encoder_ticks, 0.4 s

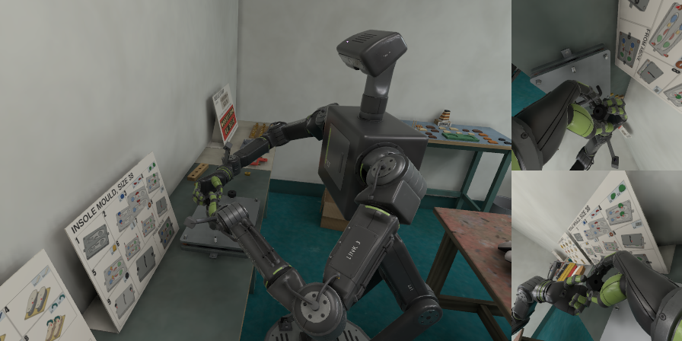R joints 41 56 -65 107 152 -15 -7, 455 -64 176, -16 97 -15, 99 16 -5, 28, tips 15 25 124, 23 68 125, 6 67 125, -10 41 59, -21 41 53. L joints 44 36 -59 110 77 -43 155, 451 -51 174, 22 -97 14, -3 14 99, 33, tips 15 -21 124, 24 -70 125, 7 -69 126, -10 -43 57, -22 -42 52. Torso joints 434. Base. Camera 417 799 699, -10 -89 -44, -99 9 5
2520,2685,1303,3261,3774,1880,1973,28,15,25,124,23,68,125,6,67,125,-10,41,59,-21,41,53,2545,2458,1376,3302,2929,1558,3816,33,15,-21,124,24,-70,125,7,-69,126,-10,-43,57,-22,-42,52,434,0,0,2048

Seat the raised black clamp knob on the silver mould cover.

2520,2685,1302,3261,3774,1881,1974,13,16,30,123,23,64,125,6,65,124,-10,41,59,-21,41,53,2545,2458,1376,3302,2929,1558,3816,45,15,-17,124,24,-77,125,7,-77,125,-10,-39,63,-22,-40,57,434,0,0,2048
